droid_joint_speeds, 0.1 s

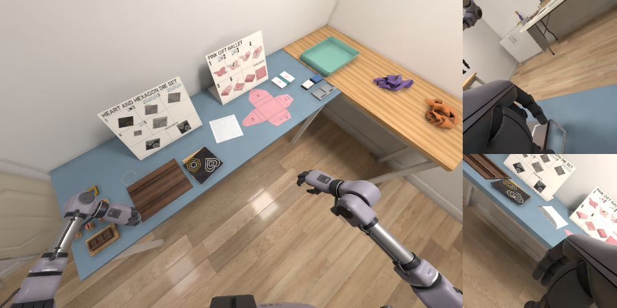R joints -29 56 129 53 -50 -11, 350 -341 137, 0 0 -100, 77 64 0, 30, tips 15 24 125, 22 69 125, 5 70 125, -13 70 122, -33 70 109. L joints -12 51 88 90 -92 -118, 263 461 32, 3 -9 -100, 37 93 -7, 21, tips 14 -22 124, 23 -71 126, 5 -44 66, -12 -42 59, -27 -39 54. Torso joints 621. Base. Head -3 66. Camera 219 -3 831, 41 -2 -91, -5 -100 0

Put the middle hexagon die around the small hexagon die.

[0.00, -0.01, 0.00, 0.00, -0.01, 0.00, 0.69, 0.000, 0.000, 0.000, 0.000, 0.000, 0.000, 0.000, 0.000, 0.000, 0.000, 0.000, 0.000, 0.000, 0.000, 0.000, -0.12, 0.21, 0.13, 0.21, 0.10, 0.06, 0.94, 0.000, 0.000, 0.000, 0.000, 0.000, 0.000, 0.000, 0.000, 0.000, 0.000, 0.000, 0.000, 0.000, 0.000, 0.000, 0.000, 0.000, 0.000, 0.00, 0.00, 0.00]
